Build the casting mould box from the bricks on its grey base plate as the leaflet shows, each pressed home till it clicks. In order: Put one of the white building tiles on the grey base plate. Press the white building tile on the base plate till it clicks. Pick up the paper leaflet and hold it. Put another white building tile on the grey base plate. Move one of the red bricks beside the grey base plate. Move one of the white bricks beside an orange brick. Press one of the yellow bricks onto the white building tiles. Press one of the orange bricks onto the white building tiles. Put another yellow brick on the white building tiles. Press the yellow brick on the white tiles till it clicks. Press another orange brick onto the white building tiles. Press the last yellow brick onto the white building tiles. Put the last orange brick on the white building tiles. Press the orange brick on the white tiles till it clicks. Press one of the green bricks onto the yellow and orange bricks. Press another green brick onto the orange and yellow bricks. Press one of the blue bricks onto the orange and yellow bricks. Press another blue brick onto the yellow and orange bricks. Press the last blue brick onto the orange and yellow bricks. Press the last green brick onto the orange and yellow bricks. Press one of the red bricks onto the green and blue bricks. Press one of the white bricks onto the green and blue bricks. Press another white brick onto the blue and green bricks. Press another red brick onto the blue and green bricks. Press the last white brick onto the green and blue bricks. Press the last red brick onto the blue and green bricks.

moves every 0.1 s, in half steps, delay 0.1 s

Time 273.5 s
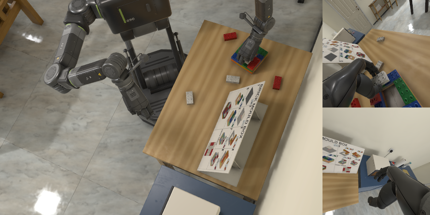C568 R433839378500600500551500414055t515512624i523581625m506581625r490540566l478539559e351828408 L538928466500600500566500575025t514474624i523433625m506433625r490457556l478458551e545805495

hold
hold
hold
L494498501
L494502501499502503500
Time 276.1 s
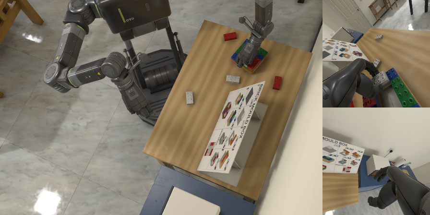C568 R432839378500600500551500414055t515512624i523581625m506581625r490540566l478539559e351828408 L536936465499600499566502575025t514476624i523435624m506435623r490457556l478458551e548814494

L502510504
L502500504
L502498504
hold
L499500503
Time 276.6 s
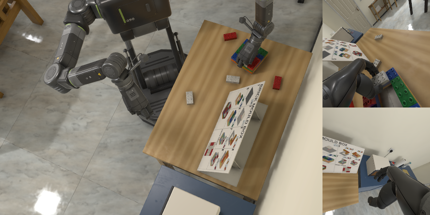C568 R433839377500600500551500414055t515512624i523581625m506581625r490540566l478539559e351828408 L537936465498600500566501575025t515475624i523435625m506435624r490457556l478458551e548813495

hold
hold
L498500501501498497500t502482495i499508498m500509497
Lt501500500i500501500m500501500
Lt500501500i500499500m500499500
Lt500501500i500498500m500498500
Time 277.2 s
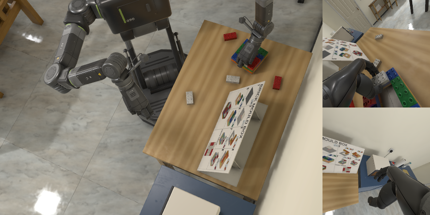C568 R433839378500600500551500414055t515512624i523581625m506581625r490540566l478539559e351828408 L537936465499600500566501575028t515477624i523434625m506434624r490457556l478458551e548813495

Lt500501500i500498500m500498500
L498498501t500502500i500497500m500498500
Lt500507500i500491500m500491500r500502503l500501503
L498494501t500510500i500487501m500487501r500503504
L498484501i500491500r500500505l501502506
